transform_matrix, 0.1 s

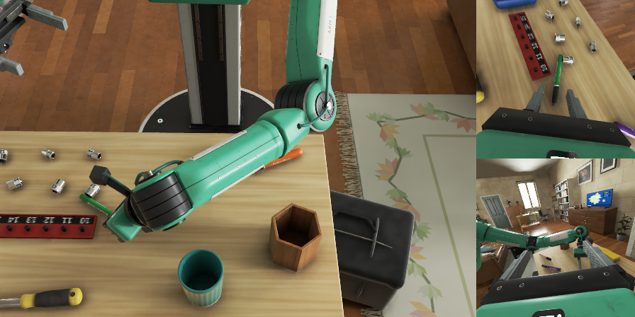R 445 -228 301, 36 93 -7, 93 -36 1, 110. L 616 -113 39, -30 -53 -79, -87 50 -1, 45. Camera 1041 130 832, -58 -3 -81, -4 100 0
right matrix: 0.016 0.934 0.356 0.445 0.069 -0.356 0.932 -0.228 0.998 0.009 -0.070 0.301; gripper: 0.110
left matrix: -0.396 -0.868 -0.300 0.616 -0.684 0.497 -0.535 -0.113 0.613 -0.006 -0.790 0.039; gripper: 0.045

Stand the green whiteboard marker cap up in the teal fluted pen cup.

right matrix: 0.015 0.934 0.356 0.445 0.069 -0.356 0.932 -0.228 0.997 0.010 -0.070 0.301
left matrix: -0.390 -0.872 -0.296 0.615 -0.688 0.489 -0.536 -0.115 0.613 -0.005 -0.790 0.035
